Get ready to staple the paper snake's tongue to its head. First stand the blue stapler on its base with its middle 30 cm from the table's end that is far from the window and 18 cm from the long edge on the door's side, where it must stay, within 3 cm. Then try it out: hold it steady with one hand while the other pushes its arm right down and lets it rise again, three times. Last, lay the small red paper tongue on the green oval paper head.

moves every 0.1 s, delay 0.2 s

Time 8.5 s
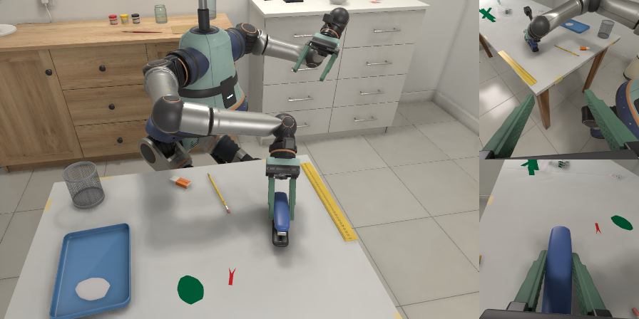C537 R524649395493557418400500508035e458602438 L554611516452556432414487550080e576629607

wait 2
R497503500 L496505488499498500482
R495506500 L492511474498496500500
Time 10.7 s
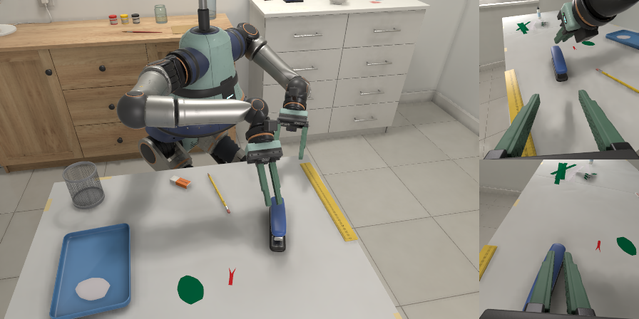C537 R520637396517557420402499479014e436598436 L532642448481543412402497520062e556645564

R493497504500482500500 L490516466498494500500
R494497504500483500500 L492513473498495499500e480496482
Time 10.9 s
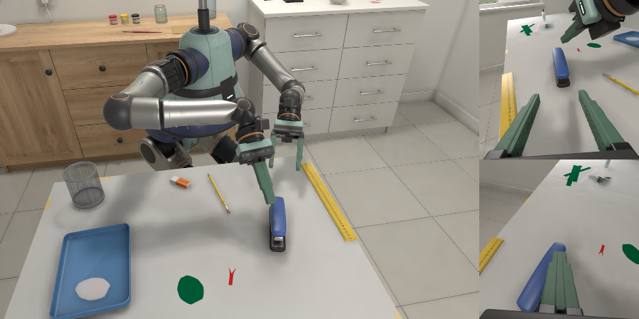C537 R518636397530557424407499463000e428600436 L529646437486539409401499515062e550646558

R496498503501489500500 L496508485
hold
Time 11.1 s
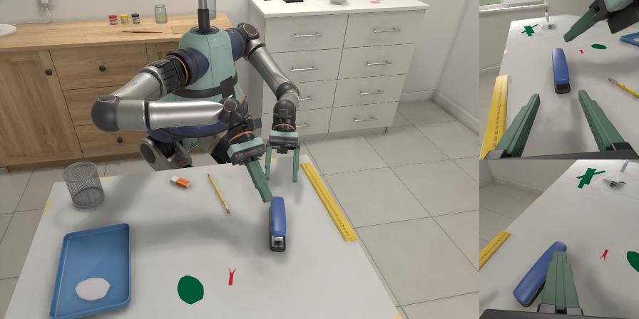C537 R516636398540557429413499450000e420602438 L526650430490538408401499511062e544646553

hold
L501501500
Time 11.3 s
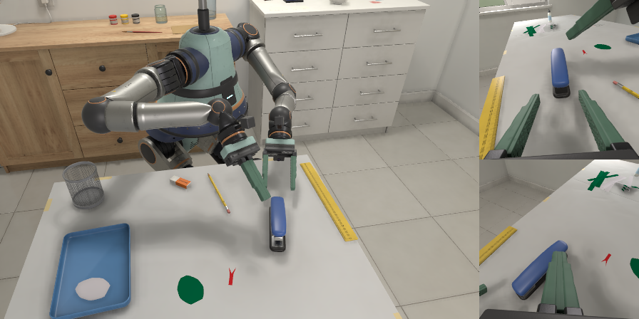C537 R515635398547557433418500442000e415603439 L525652426492537407400500509062e541645550

L500501498500500500494
L498504491501500500500e498491493
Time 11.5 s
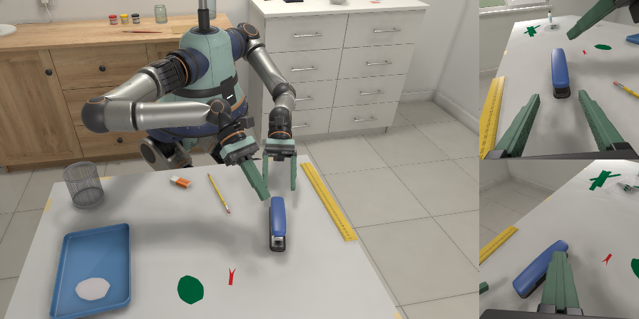C537 R515635398547558433419500442000e415603439 L525651426492537407400500509062e541645550

L496507483502499500500e495482486
L494508479e490478482
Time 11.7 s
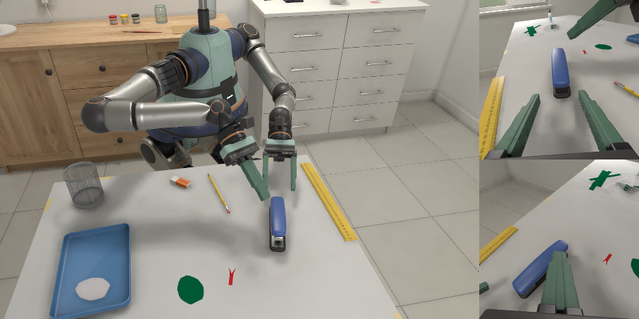C537 R515635398547558433418500442000e415603439 L525652426492537407400500509058e541645550

L494508480502499500500e487478482
L496508487e491483487
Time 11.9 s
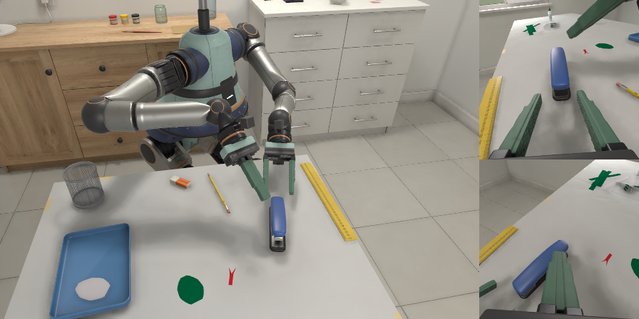C537 R515635398547558433418500442000e415603439 L524653422493538408400500508056e540641547

L499507493e497488493
L501506497e500492497
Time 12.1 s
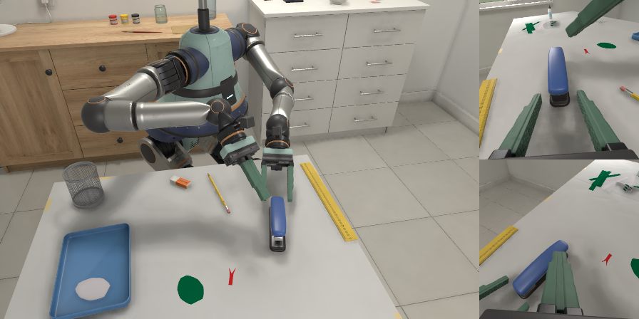C537 R515635398547558433418500442000e415603439 L523655418493539408400500508056e537636543

L500506499e500497499
L500504500
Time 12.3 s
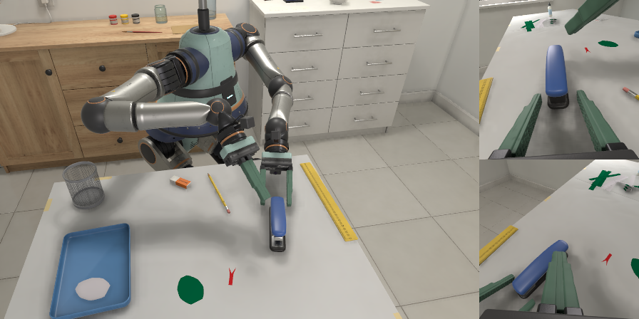C537 R515635398547558433418500442000e415603439 L523657416494540408400500507056e536633541

hold
hold
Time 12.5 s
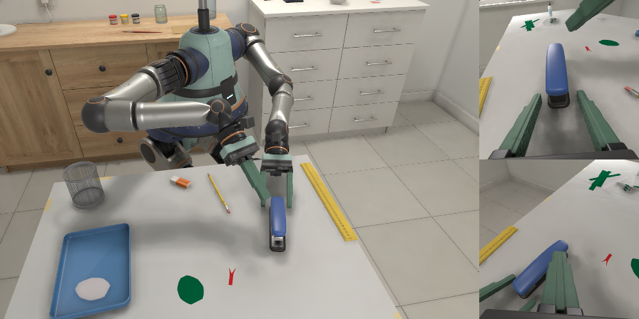C537 R515635398547558433418500442000e415603439 L523658415494540408400500507056e536632541

R507503491 L501503498498500500494
R514506483 L501506497496500500460
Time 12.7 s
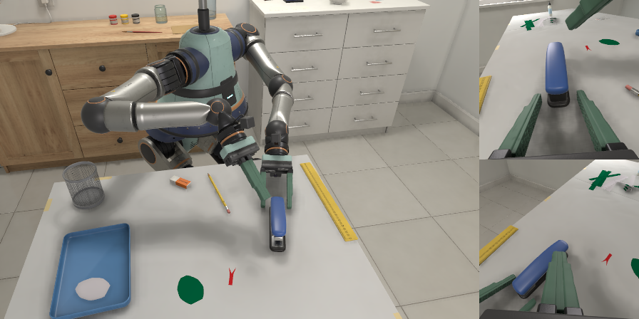C537 R515635398547558433418500442000e415603439 L523658415494540408400500507056e536633541

R517509480 L501505498497500500460
R516510481 L500503500499500501460
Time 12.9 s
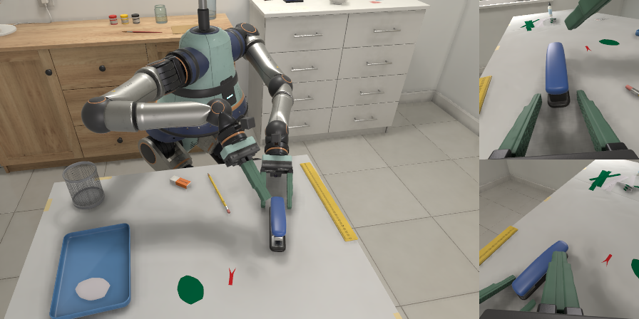C537 R516635397547558433418500442000e416603439 L523659415494539408400500507055e536633541

R512513484e514498497 L500503500500500501462
R508513489e510499498
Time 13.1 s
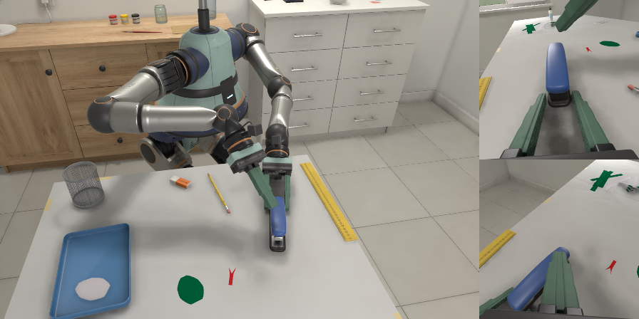C537 R520637393547558433418500442000e420602437 L523659415494536407400501507038e536634541

R504507495e505500499
R501503499e501499500
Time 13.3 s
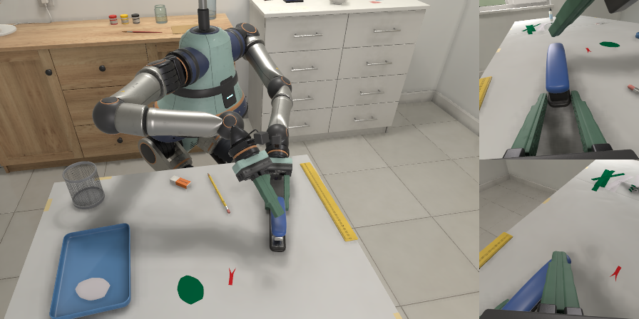C537 R523640389547558433418499442000e423602437 L523659415493535407400500507038e536634541

hold
hold
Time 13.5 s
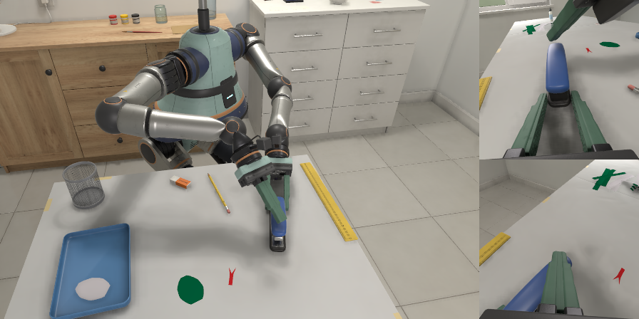C537 R524642388547558433418499442000e425602436 L523659415493535407400500507038e536634541

R499506499
R498512499
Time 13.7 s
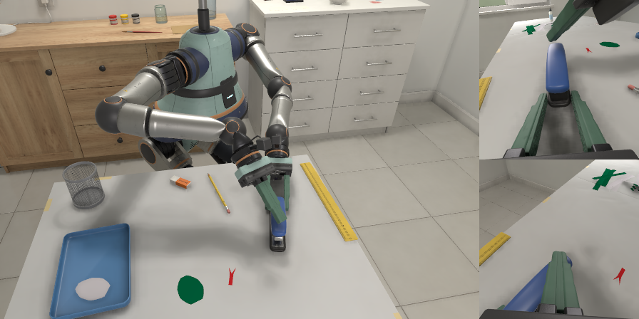C537 R524642388547558433418500442000e425602436 L523659415493535407400500507038e536635541

R498517500
R499519502
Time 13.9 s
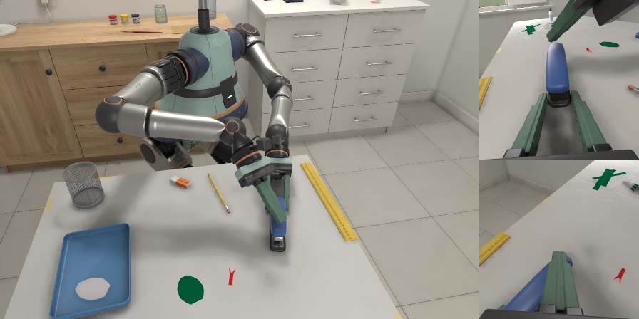C537 R524643388547558433418500442000e424602436 L523659415493535407400500507038e536635541

R500520502500500500500
R498526502
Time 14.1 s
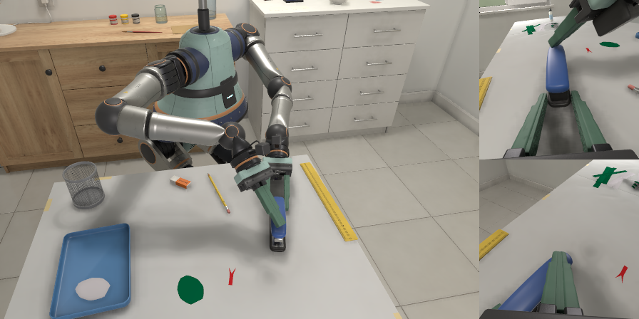C537 R523646388547557433418500442000e424603436 L523659415493535407400500507038e536635541

R497530502
R496533503
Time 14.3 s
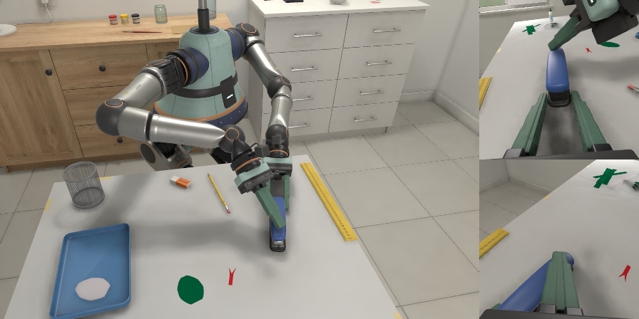C537 R524647388548555432419500442000e424604436 L523659415493535407400500507038e535634541

R495533503
hold
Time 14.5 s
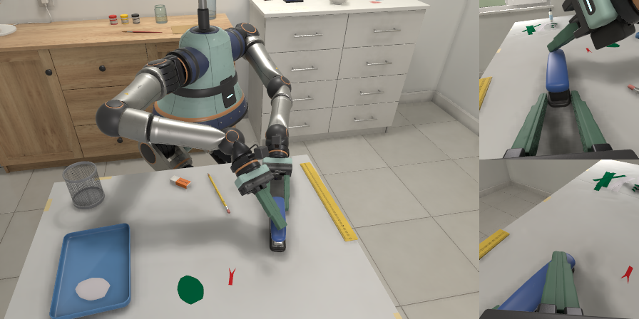C537 R524648388550553431419500442000e424605436 L523659415493535407400500507038e535634541

hold
hold
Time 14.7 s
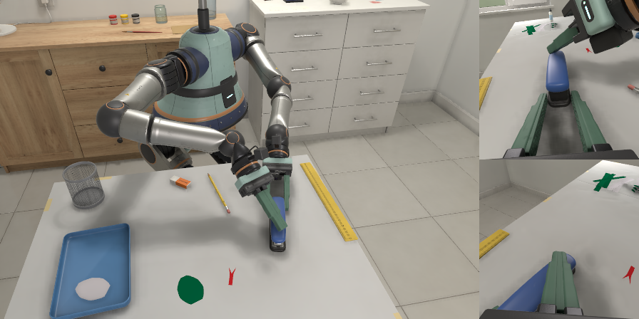C537 R525648388550552430419500442000e425605436 L523659415493535407400500507038e535634541

R494523503
R494514502
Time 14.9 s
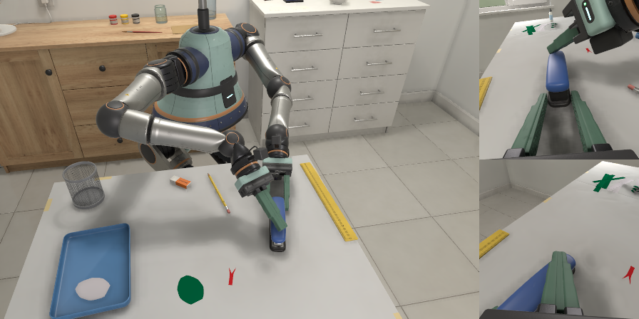C537 R525648388550551430419500442000e424605436 L523659415493535407400500507038e535634541

R496503500
R497492499
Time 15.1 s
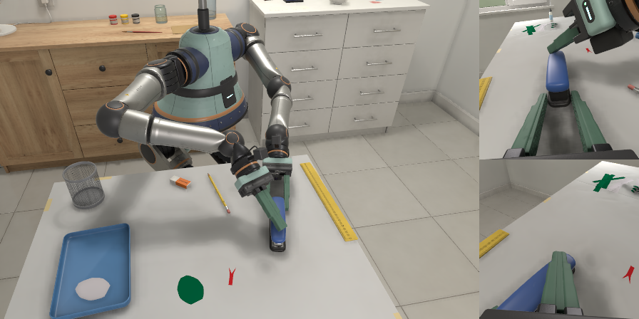C537 R524648388550552430419500442000e424605436 L523659415493535407400500507038e535634541

R499483498
R500483498
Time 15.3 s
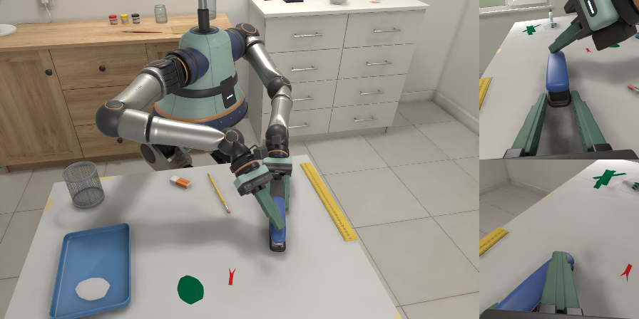C537 R523648388548555432418500442000e424605436 L523659415493535407400500507038e536635541

R500491498
R501499500
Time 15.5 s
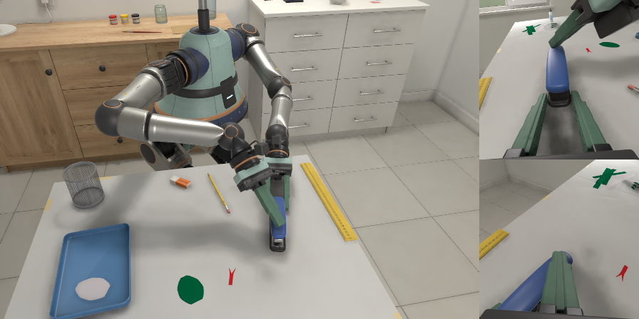C537 R523644388548557433418500442000e424604437 L523659415493535407400500507038e536635542

R500510500e501498500
R500520501
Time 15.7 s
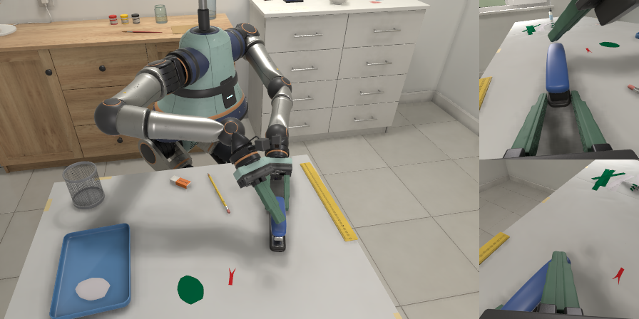C537 R523642387547557433418500442000e424603437 L523659415493535407400500507038e536635542

R500525502 L500503500501500500500
R500528503
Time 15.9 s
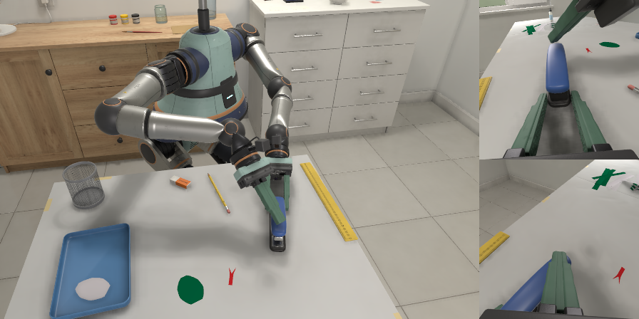C537 R523644387547558433418500442000e424603437 L523659415493535407400500507038e536635542

R498532503
R496537503
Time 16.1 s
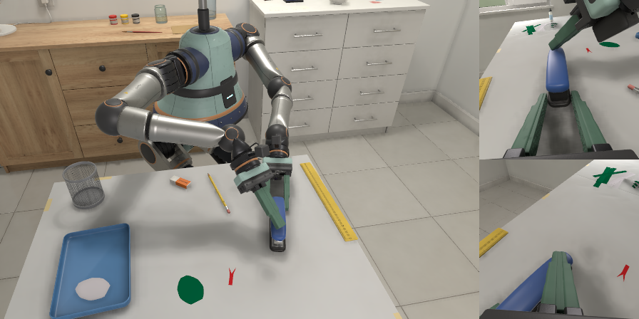C537 R524647388548556432419500442000e424604436 L523659415493535407400500507038e536635541

R495537503
R494533504
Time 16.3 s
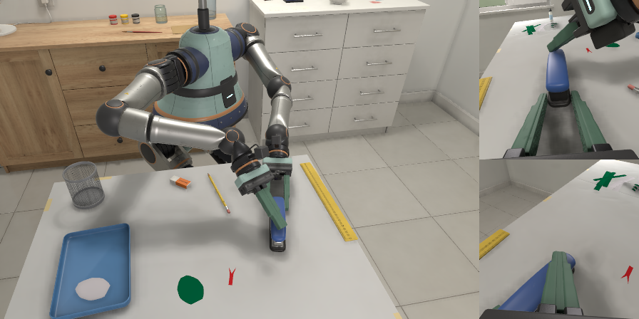C537 R524648388550553431419500442000e425604436 L523659415493535407400500507038e535634541

R493525503
R493515501
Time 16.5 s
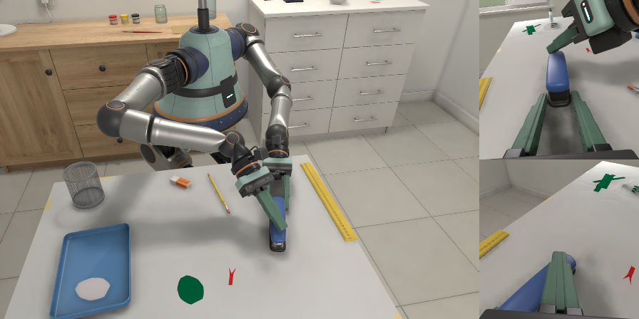C537 R525648388550551430419501442000e425605436 L523659415493535407400500507038e535634541

R495503500
R497492499
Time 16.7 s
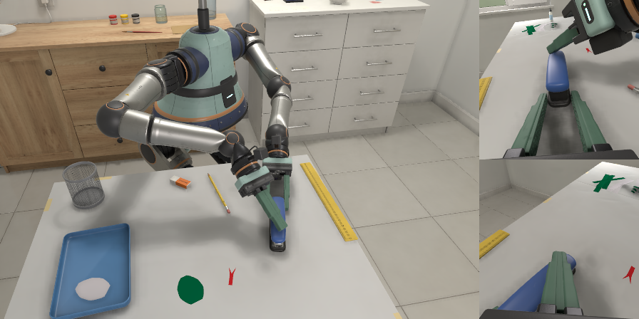C537 R525648388550551430419500442000e424605436 L523659415493535407400500507038e535634541

R499483498
R499483499
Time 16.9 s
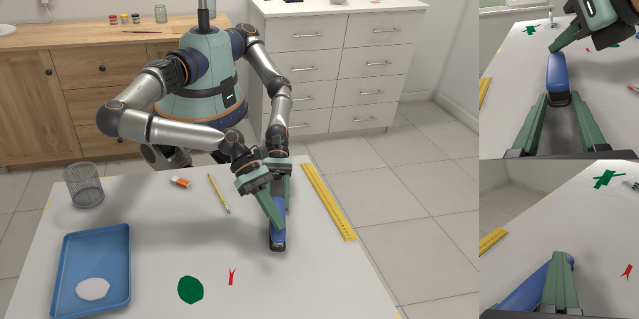C537 R524648388549554431419500442000e424605436 L523659415493535407400500507038e536635542

R499491499e499492501
R500499499e501495500 Le501496499
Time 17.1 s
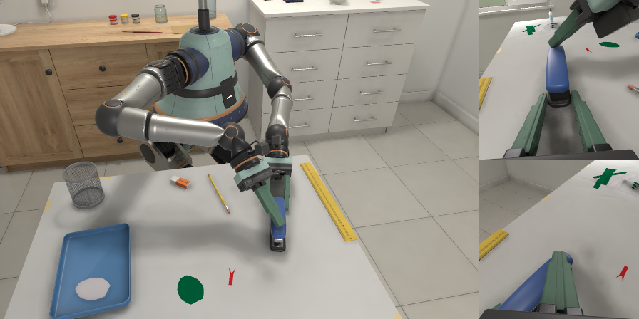C537 R523644388548557433419500442000e424604436 L523659415493535407400500507038e536635542

R501510500
R500520501
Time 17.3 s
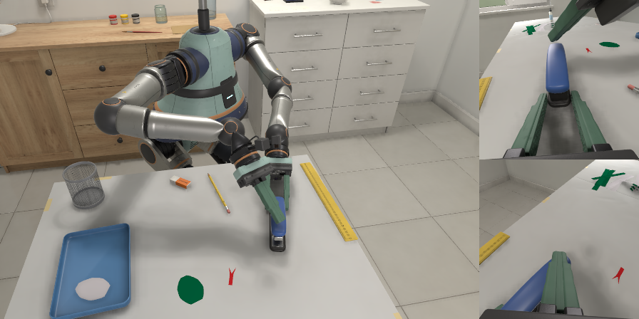C537 R523642388547557433418500442000e424602437 L523659415493535407400500507038e536635542

R500526502
R500528502
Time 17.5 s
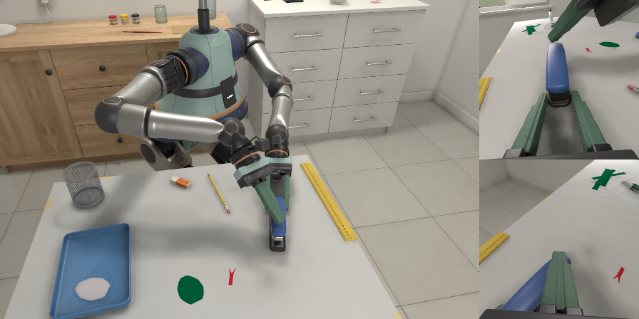C537 R523642387547557433418500442000e424602437 L523659415493535407400500507038e536634541

R498533503
R496537503
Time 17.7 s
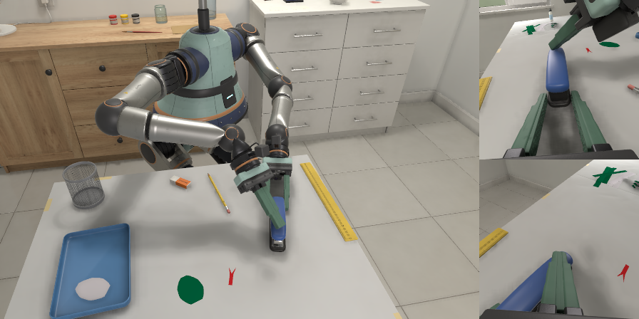C537 R523647388547557433418500442000e424604436 L523659415493535407400500507038e536634541

R495536503
R494533504
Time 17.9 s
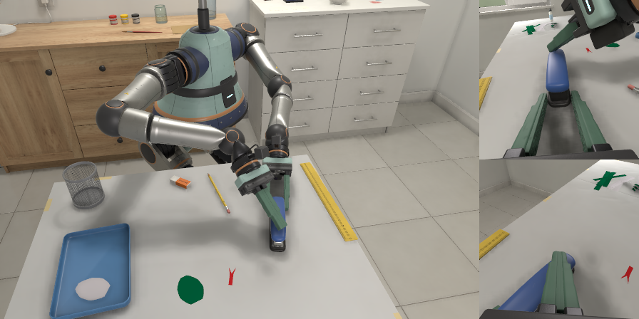C537 R524648388550553431419500442000e425605436 L523659415493535407400500507038e536633541

R493524503 L500503499
R493515502
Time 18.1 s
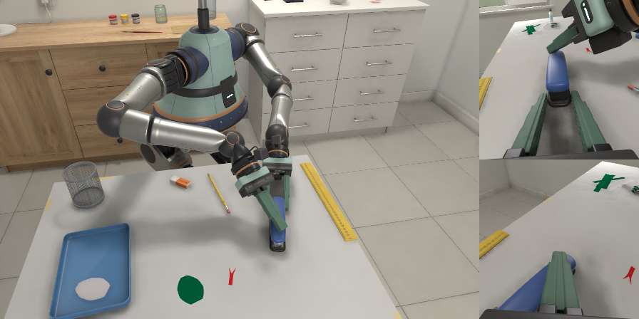C537 R525648388550551430419500442000e425605436 L523659415493535407400500507038e536633541

R496503500
R497492499
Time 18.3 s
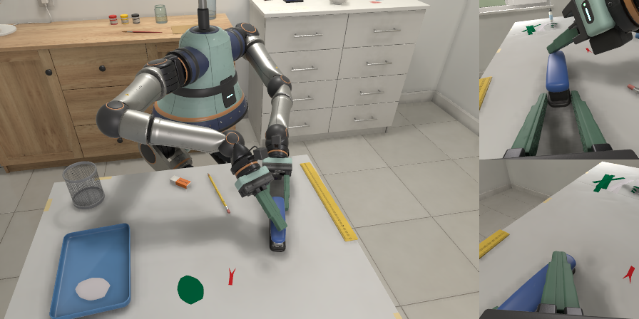C537 R524648388550552430419500442000e424605436 L523659415493535407400500507038e536634541

R499483498e499490501
R499483498
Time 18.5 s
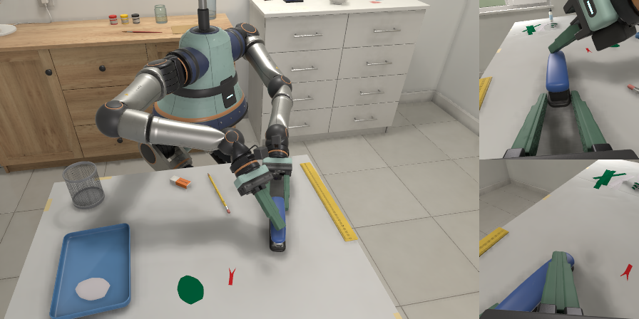C537 R523648388548555432418500442000e424605436 L523659415493535407400500507038e536634541

R500490498
hold
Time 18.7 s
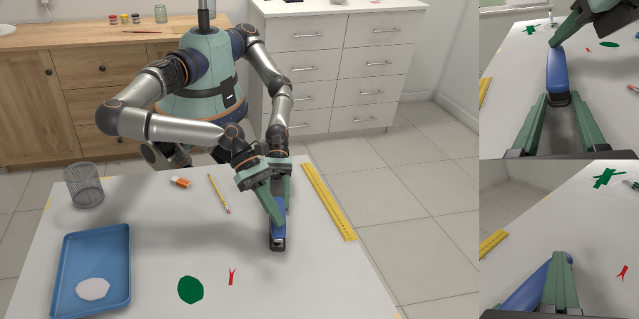C537 R523644388548557433418500442000e424603437 L523659415493535407400500507038e536634541

hold
hold
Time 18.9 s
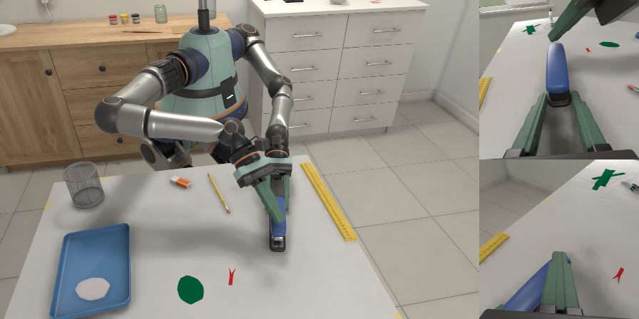C537 R523642387547557433418500442000e424602437 L523659415493535407400500507038e536634541

hold
hold
hold
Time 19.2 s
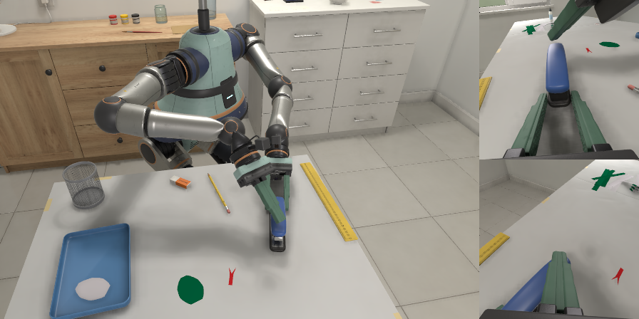C537 R523642387547557433418500442000e424602437 L523659415493535407400500507038e536634541

hold
R491497494500505500500 L500502500501500500527
R481493487500510500540 L500501500
R475493483500513500500
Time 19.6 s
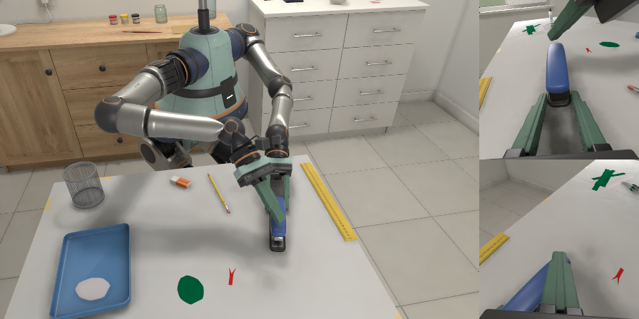C537 R523642387547557433418500443000e424602437 L523659415493535407400500507038e536634541

R473498482500514500500 L501500501
R473505482500515500500 L499495509
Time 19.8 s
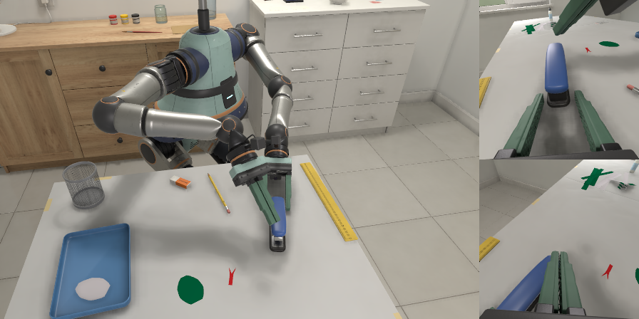C537 R518640384540557429413500450006e423602437 L523659415494536407400501507053e536634541

R473511483500516500500 L499489520500501501516
R474515484499516500500 L503482529
